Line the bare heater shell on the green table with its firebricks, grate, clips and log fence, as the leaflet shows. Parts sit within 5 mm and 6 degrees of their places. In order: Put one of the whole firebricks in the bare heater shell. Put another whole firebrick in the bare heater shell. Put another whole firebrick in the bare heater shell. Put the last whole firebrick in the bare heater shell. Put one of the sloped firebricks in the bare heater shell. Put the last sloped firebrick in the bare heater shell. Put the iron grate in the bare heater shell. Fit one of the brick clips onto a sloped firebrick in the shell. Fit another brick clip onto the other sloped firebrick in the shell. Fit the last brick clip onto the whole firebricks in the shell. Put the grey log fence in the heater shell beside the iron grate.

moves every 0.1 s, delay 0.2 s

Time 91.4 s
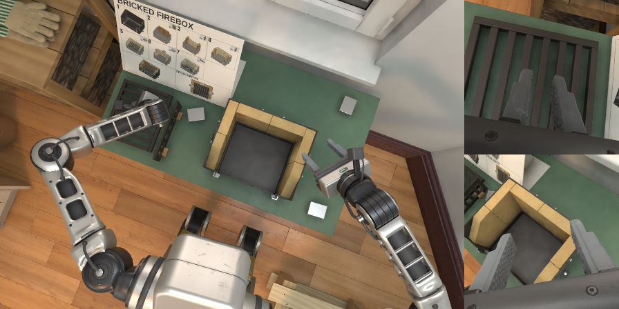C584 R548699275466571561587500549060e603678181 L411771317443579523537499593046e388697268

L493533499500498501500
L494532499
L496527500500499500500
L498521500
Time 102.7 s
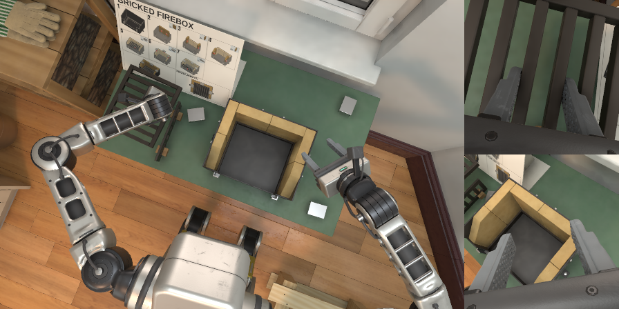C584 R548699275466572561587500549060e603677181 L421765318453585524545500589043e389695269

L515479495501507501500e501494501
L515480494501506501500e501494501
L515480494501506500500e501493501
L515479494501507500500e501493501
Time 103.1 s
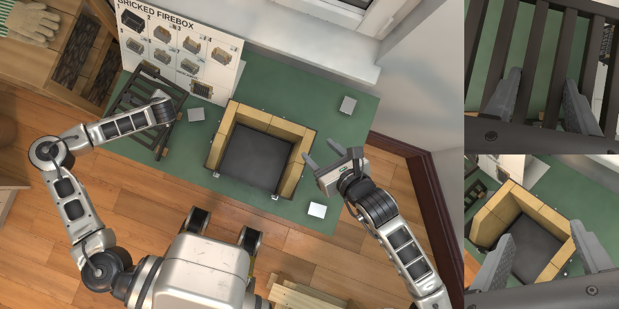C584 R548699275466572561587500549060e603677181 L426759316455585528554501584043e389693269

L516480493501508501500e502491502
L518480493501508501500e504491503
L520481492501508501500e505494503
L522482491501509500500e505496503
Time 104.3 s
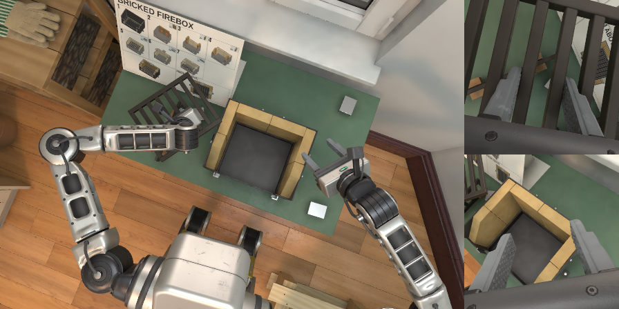C584 R548699275466572561587500549060e603677181 L456750305473585545586500551043e399689274

L529493487501512501500e517497506
L529493487501512500500e517497506
L528493486501511500500e517497506
L528492486501511500500e518499504
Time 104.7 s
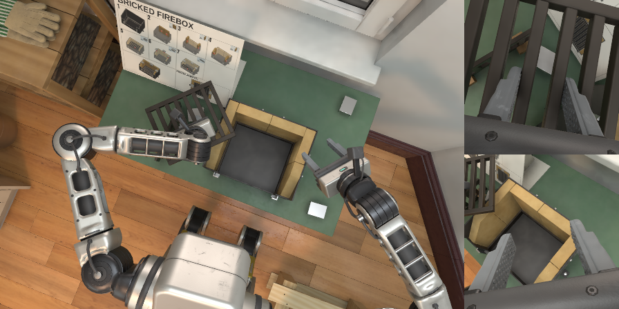C584 R548699275466572561587500549060e603677181 L466750301480585549593500537043e406690277

L529493487501512500500e520499504
L529493487501512500500e519497504
L528493486501512500500e519495504
L528492486501511500500e519496502
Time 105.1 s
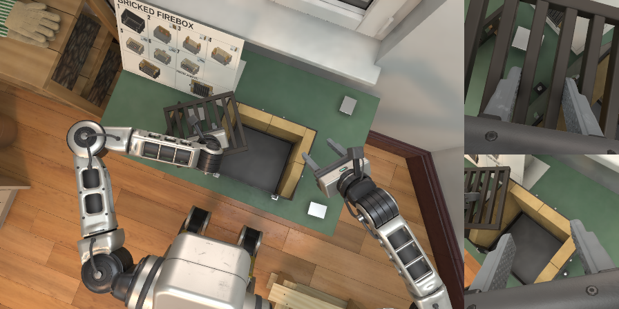C584 R548700275466572561587500549060e603677181 L478750296489585552598500520043e414690278

L528492486501511500500e520498502
L529493486501511500500e518498502
L529493486501512499500e519496501
L528492486501512499500e519497500
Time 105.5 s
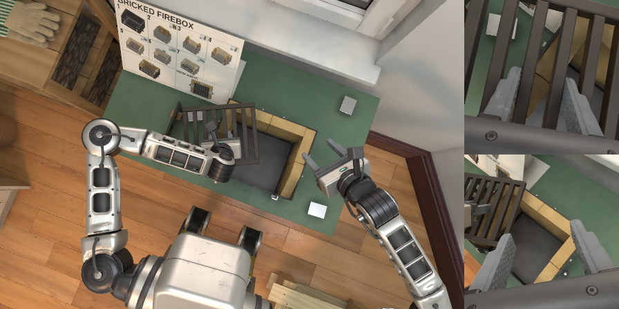C584 R548699275466572561587500549060e603677181 L492750290499585552600501501043e423690279

L527492486501511500500e518498500
L528493486501511500500e521498499
L528493486502511499500e519496499
L526493487501511499500e518498498
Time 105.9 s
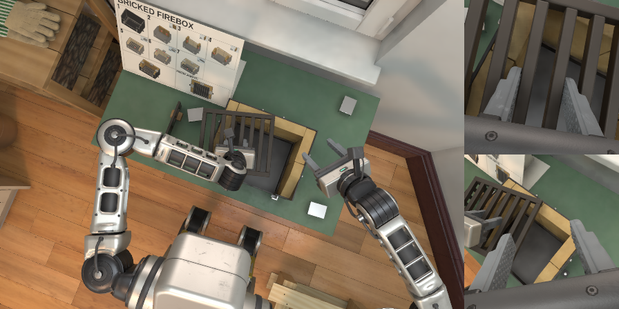C584 R548699275466571561587500549060e603677181 L502750286507585552599501486043e431690279

L523492488501510499500e516496498
L520492489501508499500e514495498
L517492490501507499500e512496498
L514492492501506499500e509497498
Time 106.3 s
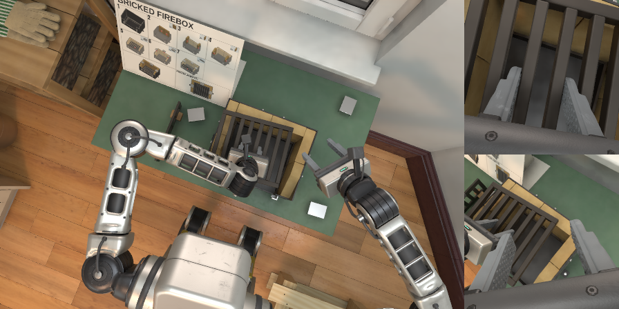C584 R548699275466571561587500549060e603677181 L513751281515585550595501470043e438690279

L510492494501504499500e506498499
L505492495501502500500e505497499
Le501497500
L500491499502500499500
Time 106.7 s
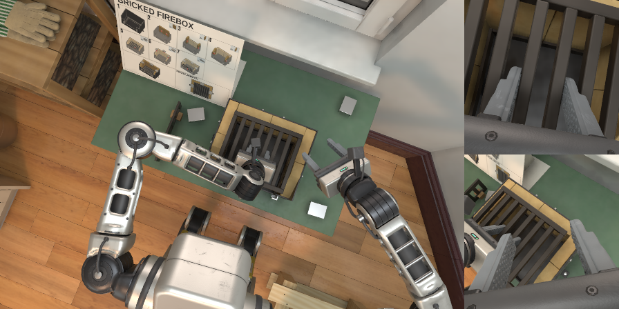C584 R549700275466572561587500549060e603677181 L517751279518585549594501465043e441690278

hold
L499493498501500499500
hold
L500496497
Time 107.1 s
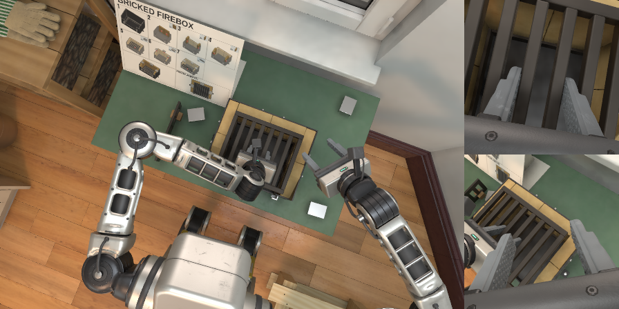C584 R548699275466571561587500549060e603677181 L517751279518585549594500465043e441690278

L500500497502500498500e500498500
L500505498
L500508498
L499510498
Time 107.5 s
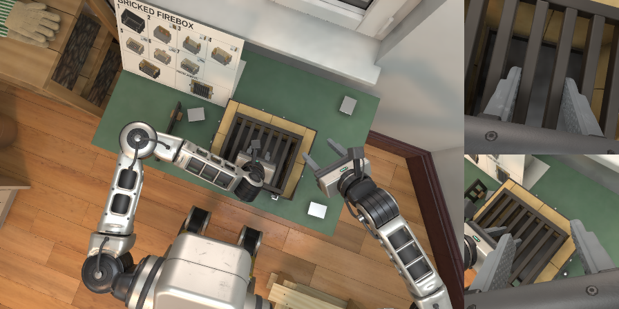C584 R548699275466571561587500549060e603677181 L517754279520584550593499465043e441691278

L500510498
L500510498
L499511497
L499511498
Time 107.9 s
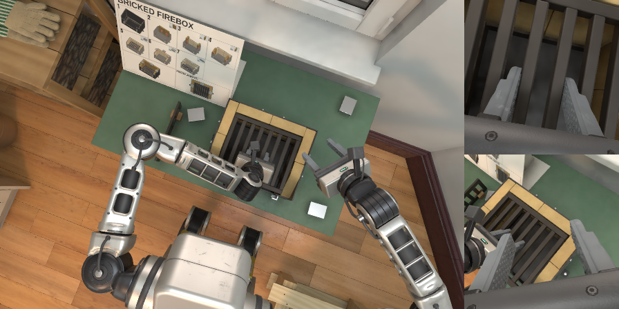C584 R548699275466571561587500549060e603677181 L517762279519584550594499465043e442696278

L500511499
L500511498
L500510497
L499510498
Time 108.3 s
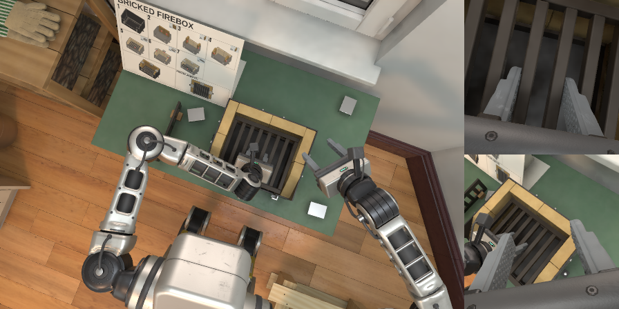C584 R548699275466571561587500549060e603677181 L517769279519584550594500465043e443701277

L499510498e503507498
L500510498e503507498
L500511498e505507497
L500510498e504507497
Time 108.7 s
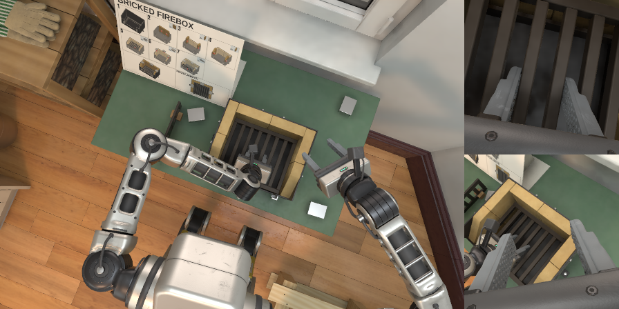C584 R548700275466571561587500549060e603677181 L517777279519584550594500465043e444705276

L499509498e502506498
L499507498e502506498
L499506498e502505498
L500504498e502504498
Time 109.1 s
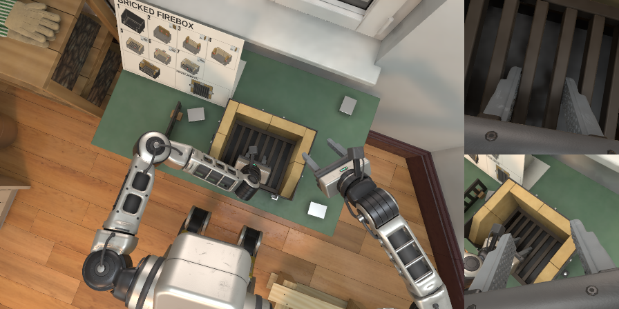C584 R548700275466571561587500549060e603677181 L517785279519584550594500465043e445709274

L500502498e502504498
Le501501499
hold
hold
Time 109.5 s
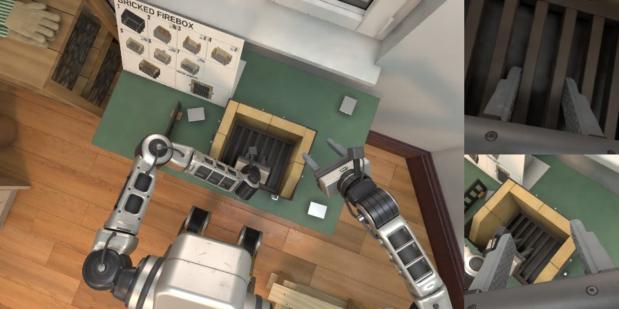C584 R548699275466571561587500549060e603677181 L517788279519584550594500465043e445711274

L499493498501500500500
hold
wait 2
R502508494500497500504 L500494499501500500514
R505519488499494499503 L500498500500500500507
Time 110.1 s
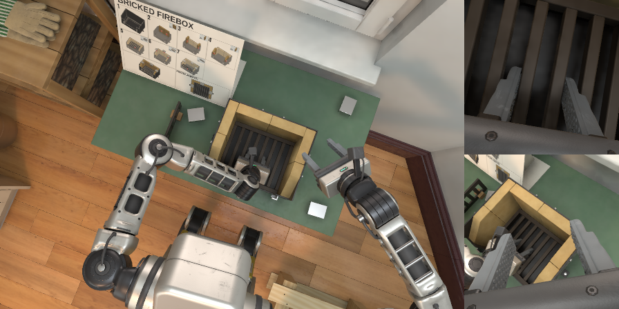C584 R548699275466571561587500549060e603677181 L517788278519584550594500465043e445711274

R510532481499491499500 L499497497499501500500
R513542477498489499500 L498490498
R514546473498487499500 L497479500500501500500
R514546473498486499504 L496471502501502500500
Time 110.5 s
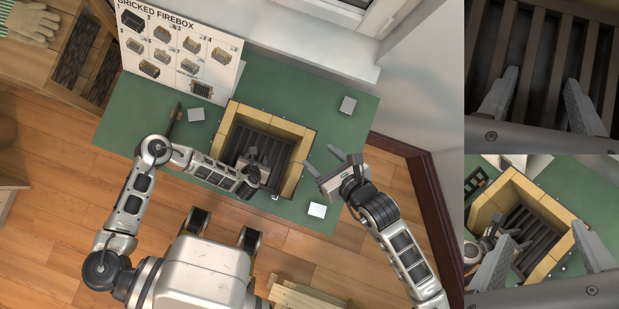C584 R552712268460573555581500559063e605683173 L518784279520584550593499464050e444709274

R514546473498486499500 L491462506501506500500
R514546473498487498500 L487455509502510499504e472466511
R514546473499487498500 L482452512503513499500e465463509
R515547473499486498503 L481452513503515499500e457464506
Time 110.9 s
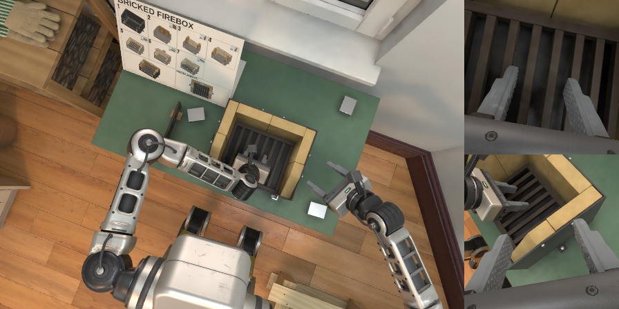C584 R558730257452575546569501572067e605689162 L515770280524583550591499458050e437699278

R515547473499486498500 L479454514502517498500e450467501
R515546473498486498500 L478455515503518498500e446468496
R515546473499487497500 L476456516503519497500
R515546473499487497504 L476457516503520497504
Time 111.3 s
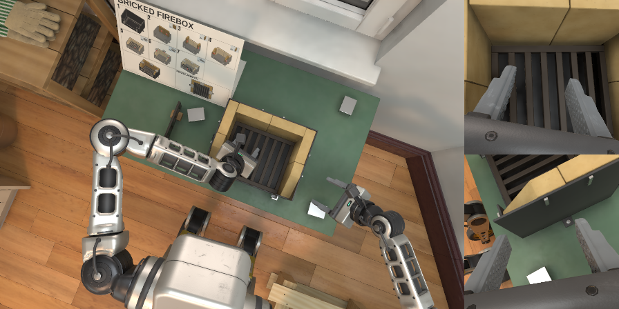C584 R564750246446577534553500585070e605692157 L506750286538580547578499438054e416684279

R514545474499487498500 L474458516503521497500
R513541476499487498500 L474459516503521497500
R510531482499490498500 L474460516502520496500
R507520489500494499500 L476463515502519496500
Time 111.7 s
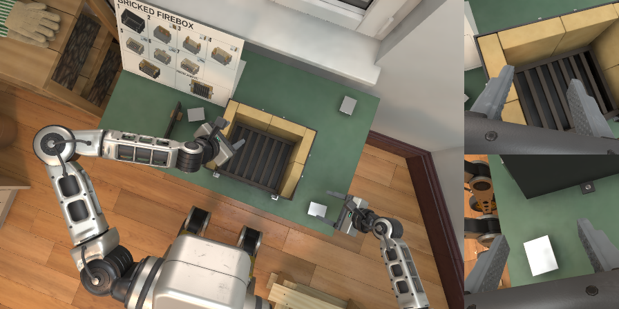C584 R570770234442579522536500593074e604696157 L495732293554576536556500417058e392677270

R503509495 L482472511502515497500
L490482506501510498504
L496492502
L499498501500502500497
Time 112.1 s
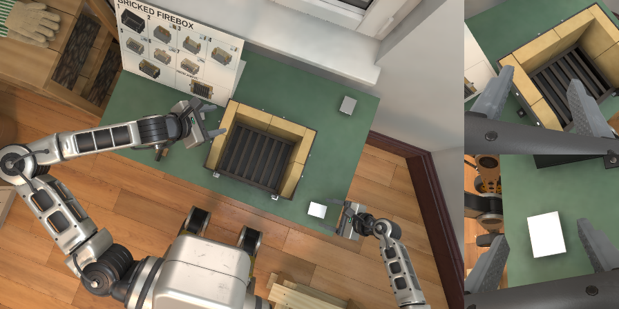C584 R572777230442579517529500596074e604697158 L487717298565572524535500406059e381676263

hold
L500501500
R500500500
hold
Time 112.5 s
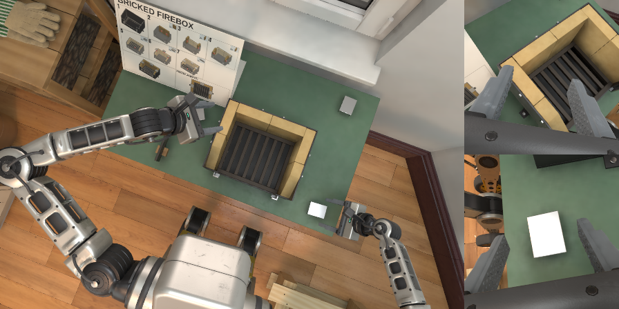C584 R573777230442580518529500596074e604697158 L486716299566571522532500405059e381677263

hold
R497508501500500499496
R494516502499500499492
R492522502
R493524502e500507514
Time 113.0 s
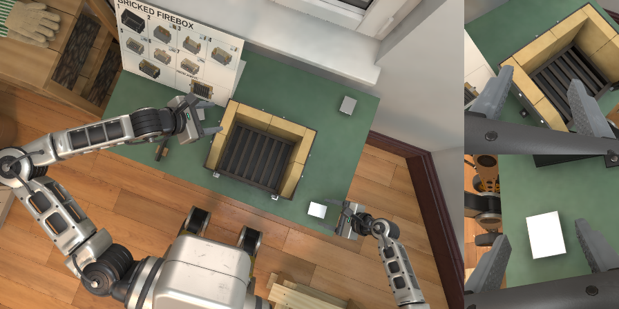C584 R571780231443580517529500596066e604699160 L486716298566572522532500405059e381677263

R496522501
R499517501
R500514499
R500510500
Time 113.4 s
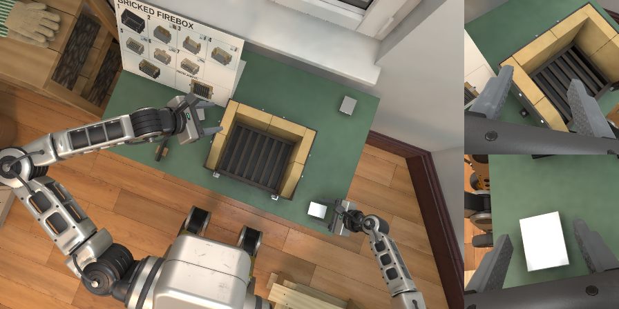C584 R569789231443580517529501596066e604702164 L486716299566572522532500405059e381677263

R500506500
hold
hold
R500500500500499500460
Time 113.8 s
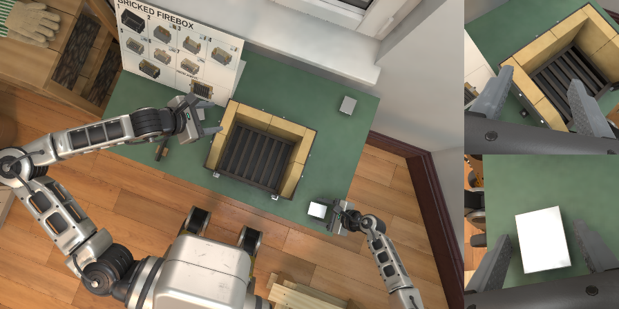C584 R569792231443580517529500596066e604703165 L486716299566572522532500405059e381677263

R500500500500499500460
R500499501500500500460
R500499500500500500490
R500500500500500500490
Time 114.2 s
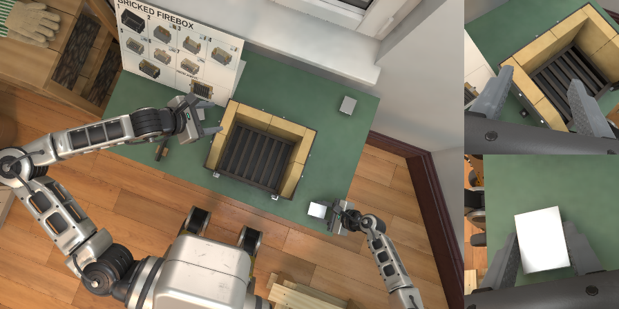C584 R569792231442580516528501596046e604703166 L486716298566572522532500405059e381677263

R500500500500500500490
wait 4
R500489500
R499477502500502500500
R496463509501510500500
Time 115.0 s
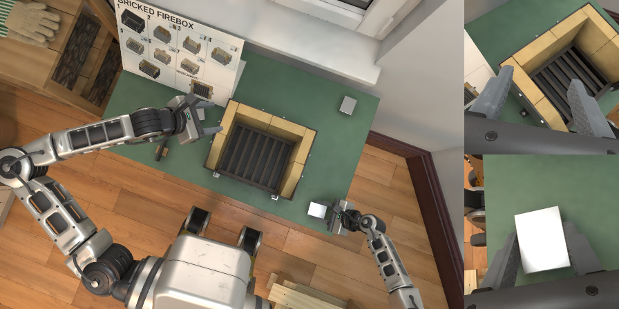C584 R569791231442580516528501596046e604703165 L486716299566572522532500405059e381677263

R492454516500517500500
R490449520500521500500
R489449521500523500500
R490449522500525501500
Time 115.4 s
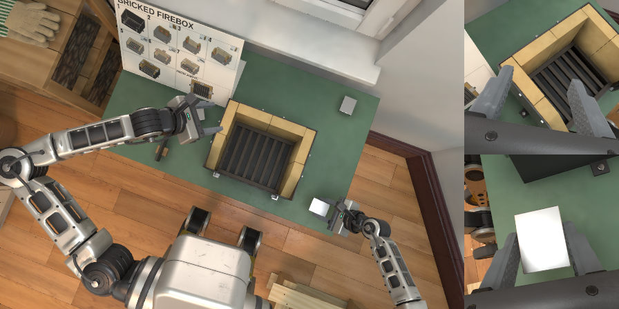C584 R566773237448581528548500588046e604696158 L486716298566572522532500405059e381677263

R489451523500525501500
R489460525500527500500
R488470525500529500500
R488480525500530501500
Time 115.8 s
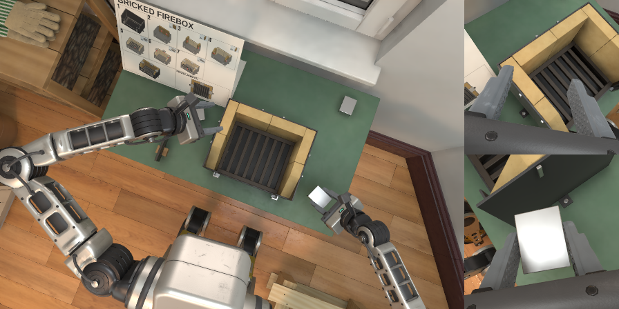C584 R562753247462581546577499564046e604692155 L486716298566572522532500405059e381677263

R489488525500530501500e502499530
R489494525500530500500e501499539
R489497524501531500500e499504543
R489500524501531500500 Le500495499
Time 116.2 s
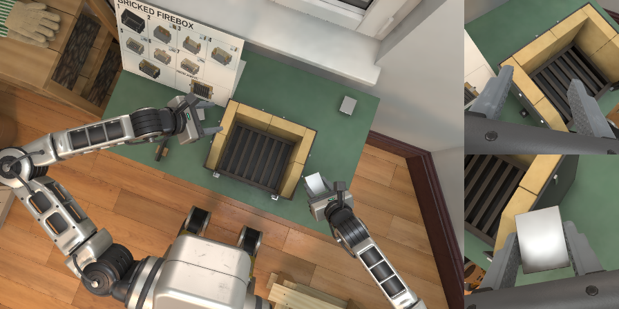C584 R556746259488581558598499520046e605692167 L486716299566572522532500405059e381677263

R490501523501530500500
R491501521501528500500
R491501518500525500500
R493501513500518500500
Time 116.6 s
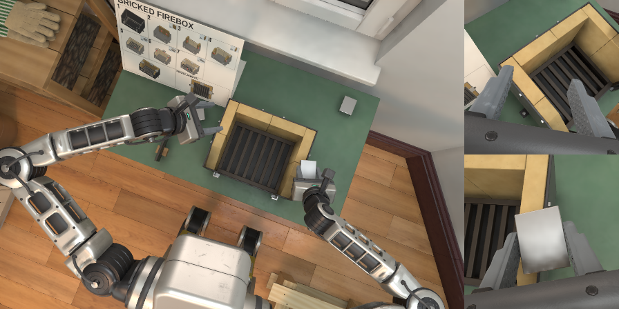C584 R552747267511580559598499483046e601695189 L486716299566572522532500405059e381676263

R496500507500511500500
R498500503
hold
hold
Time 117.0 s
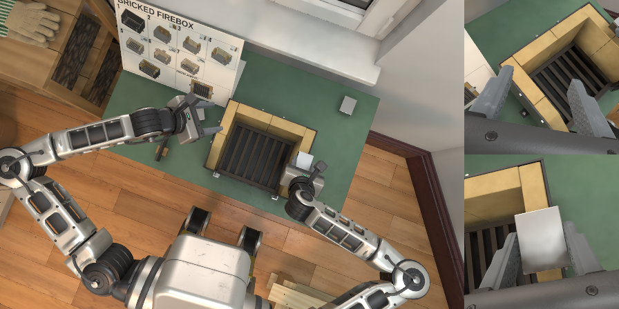C584 R550747271522580556593499464046e597697199 L486716298566572522532500405059e381676263

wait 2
R500507499501500501500
R500514499501501501500
R500515499
R499513500
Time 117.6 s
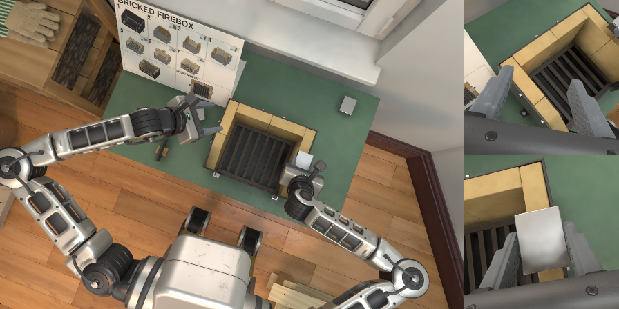C584 R550749271521580556593500464046e597699198 L486716299566572522532500405059e381676263

R499512500
R500511500
R500510499
R500509500e499501501
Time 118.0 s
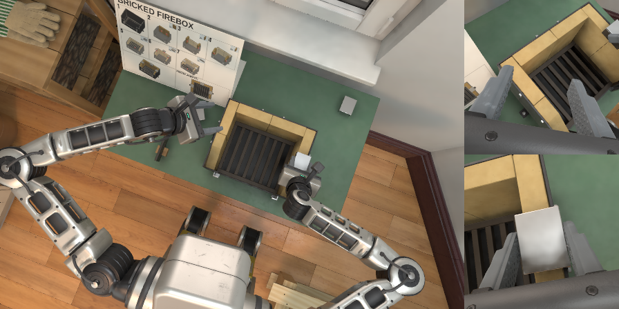C584 R550755271522580556593500464046e596702198 L486716299566572522532500405059e381676263

hold
R500501500
hold
hold
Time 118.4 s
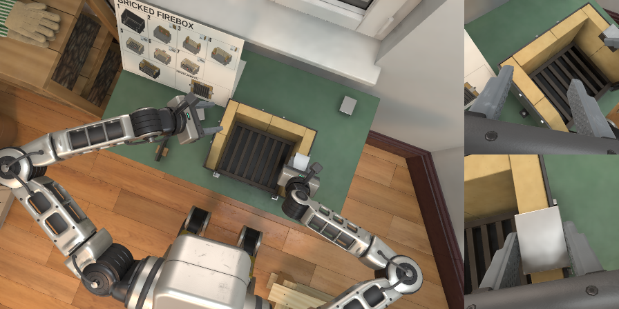C584 R550758271522580556593500464046e596702199 L486716298566572522532500405059e381675263

R500501500500500500514
R500501500500500500512
hold
hold
R500496500
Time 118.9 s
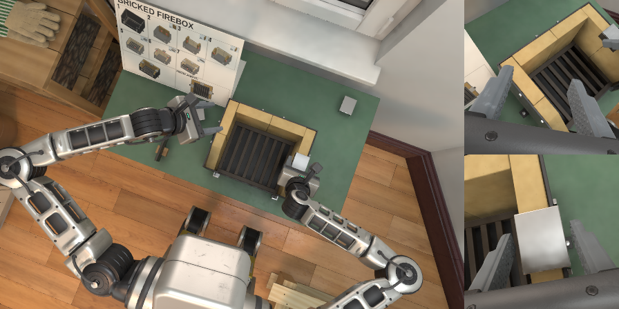C584 R550758271522580556593500464058e596702198 L486716298566572522532500405059e381675263

R500489500
R500482500
R500478500500500500505
R500478500
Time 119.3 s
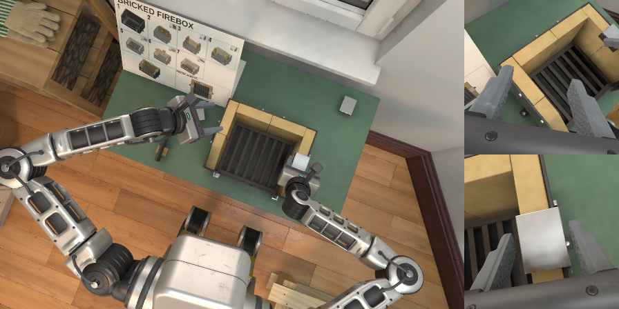C584 R550755271521580556593500464058e596701198 L486716298566572522532500405059e381675263

R500482500
R500489500500500500497
hold
hold
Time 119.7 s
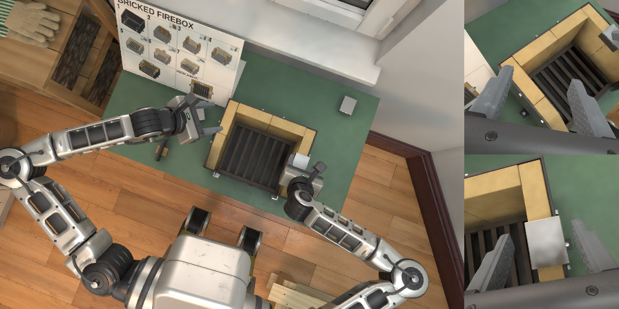C584 R550747271521580556593501464060e597697198 L486716298566572522532500405059e381675263

hold
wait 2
B500500503
B500500512
B500500525
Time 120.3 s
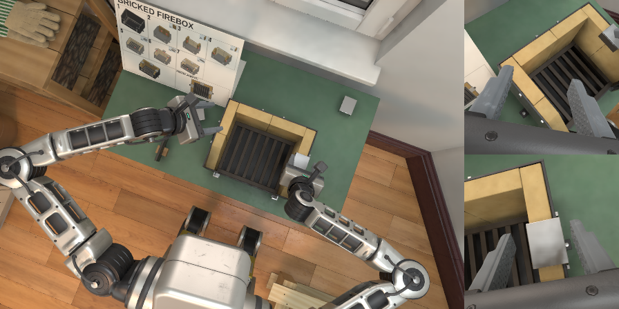C584 R550746271521580557593501464060e597697199 L486716299566572522533500405059e381675262

L499500500 B500500538
R499500500 L498500500 B500500550
B500500559
R499500500 B500500567
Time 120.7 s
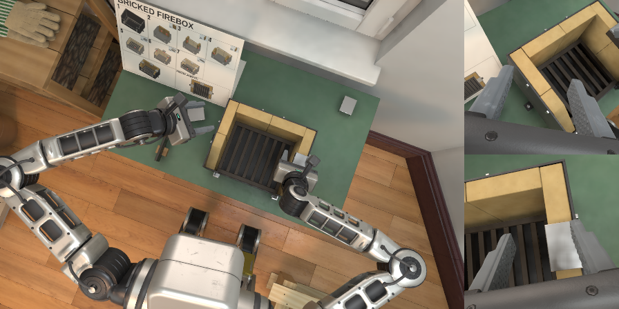C584 R541746277517580558596501472060e594697211 L475716299564572528540500409059e372676252

L500500500500499500500 B500500573
R499500501500499500500 B500500576
B500500576
R500499500 B500500575
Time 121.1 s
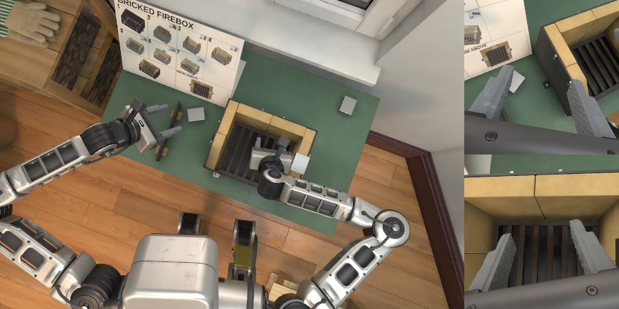C584 R515747290502580560600500496060e583697236 L445716296555572543561500421059e358676228

B500500571
B500500564
B500500555
R501500500 B500500545
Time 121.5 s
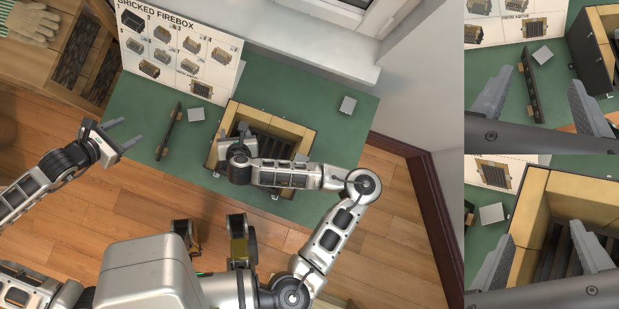C584 R489746296489580559599500517060e567697258 L420716287545571553577500436059e349676203

B500500534
R501500500 B500500521
L501500500
R502501500500501500500 L502500501500501500500
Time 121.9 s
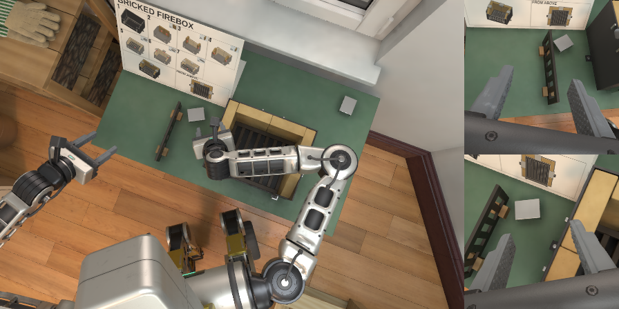C584 R477746297483580558596500527060e558697267 L409716281540571558583500444059e346676189

hold
R500500500
L499500500
hold
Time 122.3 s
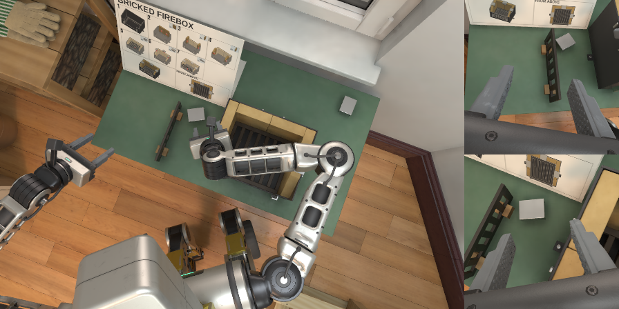C584 R477747297484580558596500527060e558697267 L409716281540571558582500443059e346676189

R500500500
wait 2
R498501503498494500504
R495502506496488499500
R492503510495481497500
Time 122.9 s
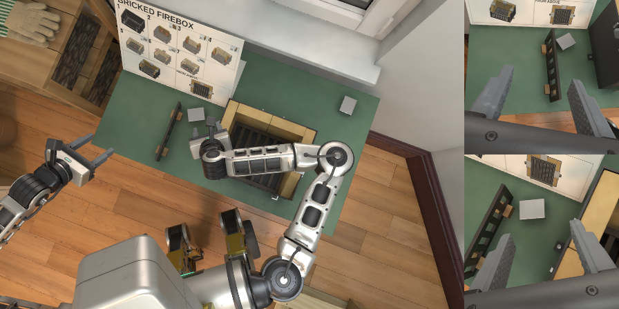C584 R476747298481581555595501532064e558697267 L409716281540571558583500444059e346676189

R490506512493476496500
R490509513493473496500
R490511513493472495500
R490515512494471494500
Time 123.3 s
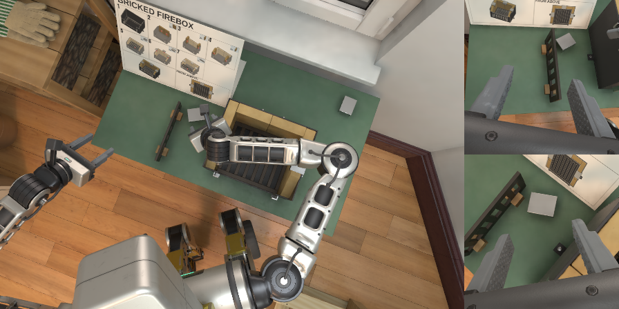C584 R472749302470586541581500559064e560696266 L409716281540571558583500444059e346676189

R490517512494471493504
R492520513495472493500
R492522513496472492500
R493525513497471492500
